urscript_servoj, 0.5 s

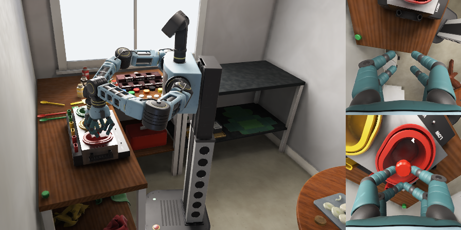R joints 97 -8 -112 64 -73 71 101, 477 95 158, 1 1 -100, -84 54 0, 24, tips 19 -20 129, 19 20 130, -19 5 125, -19 -4 125. L joints 112 69 -104 116 -80 93 -108, 418 281 278, -1 0 -100, -90 -43 1, 31, tips 18 23 131, 19 -24 131, -19 -23 131, -19 23 131. Torso joints 751. Base. Camera 258 1417 1013, -12 -86 -49, -99 10 6
servoj([1.6962, -0.1419, -1.9599, 1.1183, -1.2802, 1.2469, 1.7669]) # right
rq_move(201) # right
set_thumb([0.019, -0.020, 0.129]) # right
set_index([0.019, 0.020, 0.130]) # right
set_middle([-0.019, 0.005, 0.125]) # right
set_ring([-0.019, -0.004, 0.125]) # right
servoj([1.9544, 1.2013, -1.8085, 2.0309, -1.3911, 1.6209, -1.8840]) # left
rq_move(185) # left
set_thumb([0.018, 0.023, 0.131]) # left
set_index([0.019, -0.024, 0.131]) # left
set_middle([-0.019, -0.023, 0.131]) # left
set_ring([-0.019, 0.023, 0.131]) # left
set_torso([0.751])
set_base([0.000, 0.000, 0.0000])

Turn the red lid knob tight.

servoj([1.7414, -0.1298, -2.0333, 1.1334, -1.2210, 1.2138, 2.7459]) # right
rq_move(235) # right
set_thumb([0.019, 0.017, 0.108]) # right
set_index([0.019, -0.031, 0.087]) # right
set_middle([-0.019, -0.028, 0.096]) # right
set_ring([-0.019, 0.029, 0.095]) # right
servoj([1.9541, 1.2018, -1.8086, 2.0285, -1.3908, 1.6211, -1.8867]) # left
rq_move(184) # left
set_ring([-0.019, 0.023, 0.130]) # left
set_base([0.000, 0.000, 0.0001])
